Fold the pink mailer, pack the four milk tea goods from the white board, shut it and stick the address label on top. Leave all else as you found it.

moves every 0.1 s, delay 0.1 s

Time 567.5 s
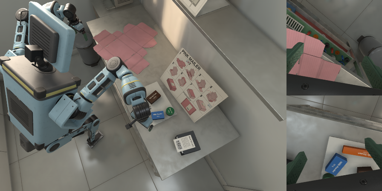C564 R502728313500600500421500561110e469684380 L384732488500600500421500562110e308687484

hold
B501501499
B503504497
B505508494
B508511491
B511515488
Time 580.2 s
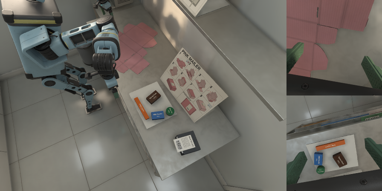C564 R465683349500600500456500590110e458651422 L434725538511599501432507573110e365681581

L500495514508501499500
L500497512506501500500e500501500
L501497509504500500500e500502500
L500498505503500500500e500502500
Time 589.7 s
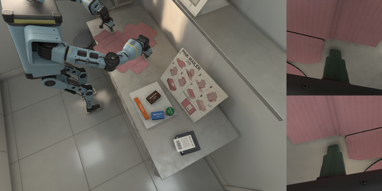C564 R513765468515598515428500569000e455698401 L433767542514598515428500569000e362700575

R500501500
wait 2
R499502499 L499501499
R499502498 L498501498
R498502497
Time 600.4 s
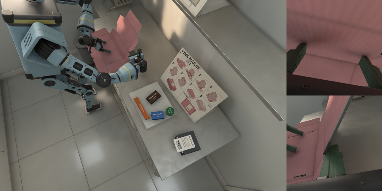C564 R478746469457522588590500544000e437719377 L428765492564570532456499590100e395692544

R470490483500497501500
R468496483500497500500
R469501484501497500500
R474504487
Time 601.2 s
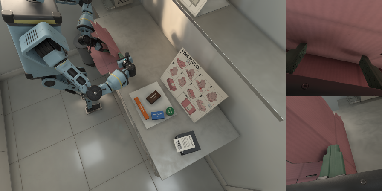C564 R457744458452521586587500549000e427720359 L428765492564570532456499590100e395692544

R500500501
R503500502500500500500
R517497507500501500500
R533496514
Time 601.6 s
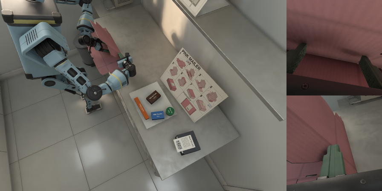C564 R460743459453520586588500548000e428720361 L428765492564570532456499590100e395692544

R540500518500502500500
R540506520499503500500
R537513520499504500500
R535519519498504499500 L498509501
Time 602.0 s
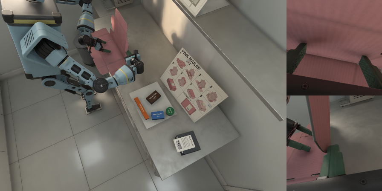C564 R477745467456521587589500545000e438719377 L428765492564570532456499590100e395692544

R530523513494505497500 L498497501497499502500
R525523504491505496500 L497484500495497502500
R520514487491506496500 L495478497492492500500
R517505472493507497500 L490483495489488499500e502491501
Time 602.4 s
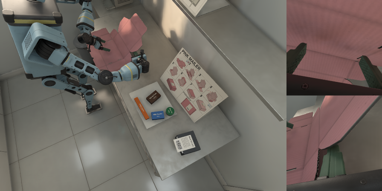C564 R488753469463532587592500539000e442716384 L427760492562573531451505587100e395690546

R514502464493507497500 L488490493488486499500e506486496
R510500465493505497500 L489493493488486498500e505491496
R498498468493503497500 L489496493487485498500e503495497
R483496472492500497500 L488498493487485498500e502499497
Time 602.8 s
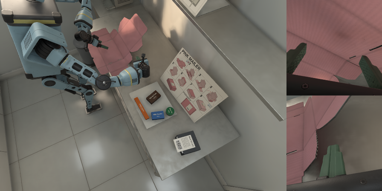C564 R493753455472541587595499531000e441714375 L422756489558576530436520574100e397687545

R475492476492498497500 L487499492488486498500e503498496
R470493478493497498500 L486502491488486499500e501503497
R468493481493497497500 L488503491487486499500e499507498
R468494486492496497500 L488504491487486498500e500505497
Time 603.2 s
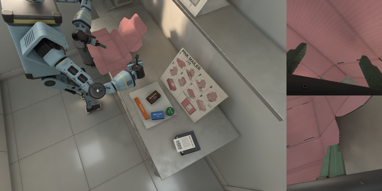C564 R479750444472553580594498534000e434708353 L416756485553581526421535550100e397688543

R467498497492496497500 L487504491488486498500e501503496
R468501508492496497500 L487503491488486498500e501501495
R470505518492496497500 L487504491488486498500e498507498
R474507523493497497500 L487504491487486498500e496512500
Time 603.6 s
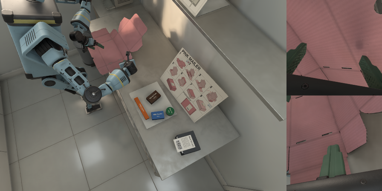C564 R465750446471564571592498539000e432705348 L411758481550583522414545525100e397689542

R476508526493497498500 L487504491487486499500e498507499
R476507526493497498500 L488503491488486499500e499506498
R477506526493497497500 L488502491488486498500e498508498
R475508526493497497500 L487503491488486498500e499506497
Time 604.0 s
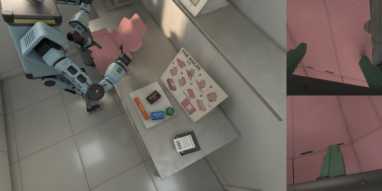C564 R455753457471573562590499544000e435708354 L405759477548586517413549496100e396693541

R476507526493497497500 L488503491488486498500e497508497
R476507525493497498500 L488503490487486498500e498507497
R476508525493497498500 L487503491487486498500e499506496
R478506524494497497500 L489503491489487498500e496509498
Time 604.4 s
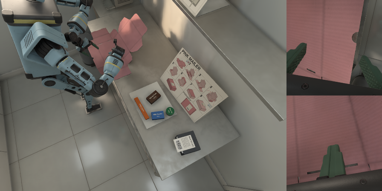C564 R444756469471580553588500547000e438713365 L400760473548587511419549468100e396696539

R486504515 L493502495493492499500e495509499
R496501505499500499500
hold
hold
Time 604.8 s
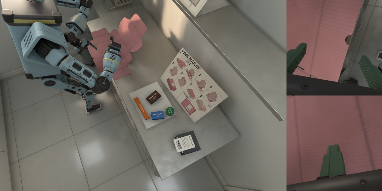C564 R441757473473582550587499548000e438714369 L398760472548587509422547459100e394698539

R500504500500500501540 L501503501500500500474
R501507500500500501540 L502505502
R501508500500500500540 L503507502
R501507500500500500540 L504508502
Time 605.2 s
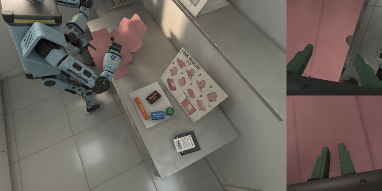C564 R441759473472582550587500549032e438715369 L399762473548587509422547459074e394698540

R501507500500500500540 L505511503
R501508501500500500540 L506513503
R501509501500500500529 L507514504
R501509500 L507513504
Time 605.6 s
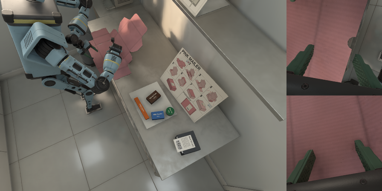C564 R442763473472582550587500549089e437716370 L401768474548587509422547459074e393699541

R500508499 L507507504
R500507500 L506501503
R500509499 L506499503
R499511499 L506498503
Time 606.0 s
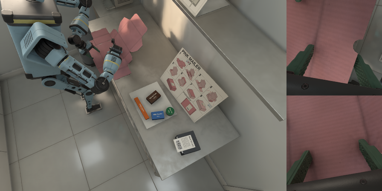C564 R442764473473581551587499548089e437717370 L404769475548587509422547460074e392699543

R499511499 L505489503
L504480502500501501500
L506476503
L508476504499500502500
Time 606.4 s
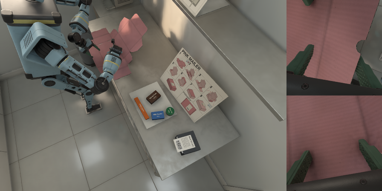C564 R442764473473581552588499548089e437717370 L405762476547588508421546460075e394695545

L510481504496499507500
L513487503494499512500
L515492503493500514500e497482518
L516496503492500515500
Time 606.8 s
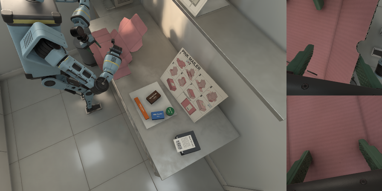C564 R442764473473581552588498548089e437717370 L409757477532595502415530457075e393688552

L515504503492499514500
L512512501493499513500
L509520500493499511500
L506522500494499510500
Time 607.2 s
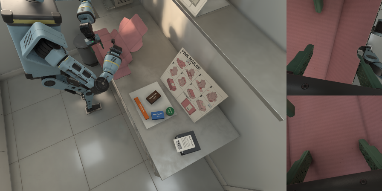C564 R442764473473581552588499548089e437717370 L412759477514599492411509455076e391687555

L504515501497499506500
L505507502
L504503502
hold
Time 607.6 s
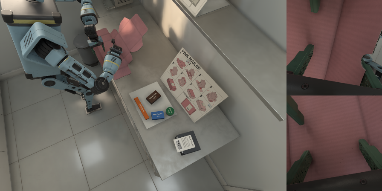C564 R442764473473581552588498548089e437717370 L412764477506599488411500455075e389690555

L503501502500500500460
L503501502500500500460
L503501503500500500460
L503501503500499500460
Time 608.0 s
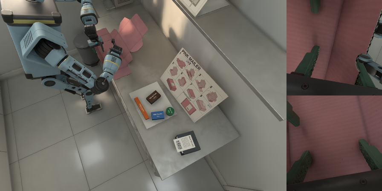C564 R442764473473581552588498548089e437717370 L412764477506599487411500455041e389690556

L503502502500499500460
hold
hold
L499501500500500501500
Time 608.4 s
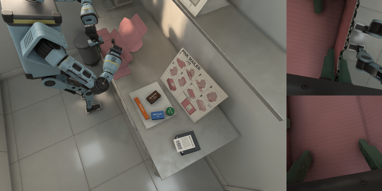C564 R442764473473581552588498548089e437717370 L413764477507599487411501455003e389690556

hold
hold
R499497497498499501460
R502483494499499502460
R510472485505500503460
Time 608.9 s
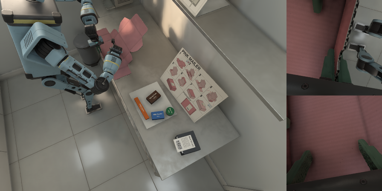C564 R442763472472581551587500549072e438715369 L413764477507599488411501455003e389690556

R519473473509500505460
R526484466510500506460
R532495466510500506464 L500501500
R535500466510500505500
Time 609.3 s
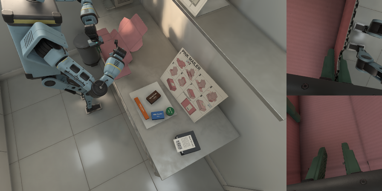C564 R451754460466572560587500549015e435709356 L413764477507599488411501455003e389690556

R534501467509500505500
R534502466509500506500
R536503469510500505500
R538507480510501505500
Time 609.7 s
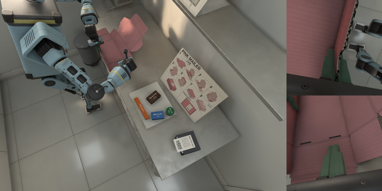C564 R466754446461560570587500549000e434708353 L413764477507599487411501455003e389690556

R538512494510501506500
R533514505509500505500
R527513512507500503500
R523513515506500503500
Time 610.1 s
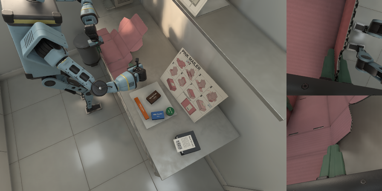C564 R482758444457545578588500548000e440713369 L413764477507599487411501455003e389690556

R517511512504500502500
R507506506501500501500
hold
R500501500
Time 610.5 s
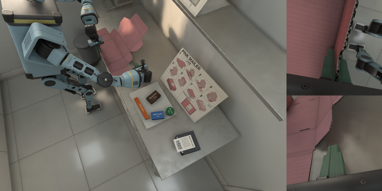C564 R488761447456540580587500548000e443713379 L413764477507599487411501455003e389690556

hold
hold
R491500517500497500500
R483498532499494500500
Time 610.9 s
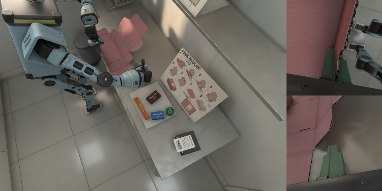C564 R486761450454540579587500550000e443713380 L413764477507599487411501455003e389690556

R480491526498497499500
R480484512497501498500
R478481503496505498500
R475479504495507497500
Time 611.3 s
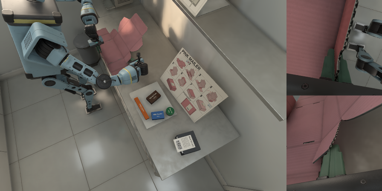C564 R477756458456545577587500549000e439714371 L413764477507599487411501454003e389690556

R473480508494509497500
R474484517494511498500
R478489523495513498500
R486496527495515498500
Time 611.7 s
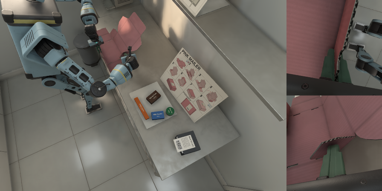C564 R466749464472554579594500534000e435712359 L413764477507599487411501454003e389690556

R493502527496517499500
R499508527496518500500
R502513526496518500500
R505516523496515500500
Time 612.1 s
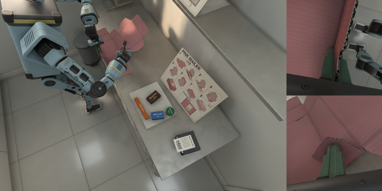C564 R465752476494559580600500508000e435714362 L413764477507599487411501454003e389690556

R507517518497512500500
R507516512499508500500
R503507503500501500500
R496490490501493500500
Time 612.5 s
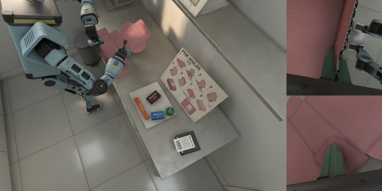C564 R467757481502561579600500497000e435717367 L413764477507599488411501454003e389690556

R492479478503487500500
R493479473504484500500
R496485468503484500500
R498493461500488500500
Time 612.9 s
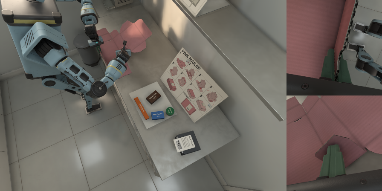C564 R465749470486558580598499518000e435711358 L413764477507599488411501454003e389690556

R495500454497492500500
R485505451496493499500
R477508452496493499500
R474510452496493499500
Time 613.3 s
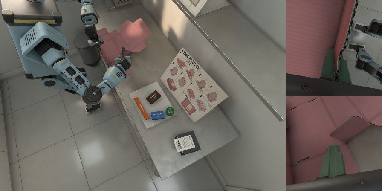C564 R459751449478562575596499529000e430702343 L413764477507599487411501454003e389690556

R472509453496493499500
R469508456496493499500
R466507463496493499500
R461506477496493499500
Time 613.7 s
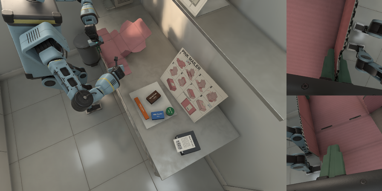C564 R445755430472567569592499539000e423689331 L413764477507599487411501454003e389690556

R463504495496494499500
R479502517497495499500
R499501531498496500500
R516500535
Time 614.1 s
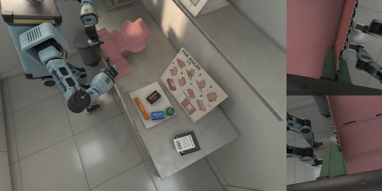C564 R436756435468570563589500546000e423693333 L413764477507599488411501454003e389690556

R522500534
R515500538
R503500539
R489500537
